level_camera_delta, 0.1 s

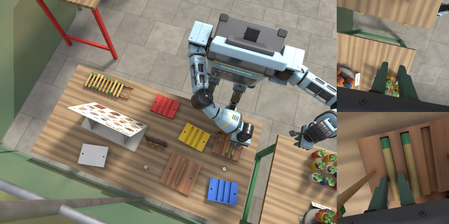R 374 1487 300, -8 98 -18, -94 -1 35, 20. L 621 1217 262, -1 100 -1, 34 1 94, 20. Base. Camera 1540, -3 94 33, 100 3 0

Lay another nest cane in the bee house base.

R499478499500500500500 L500500500
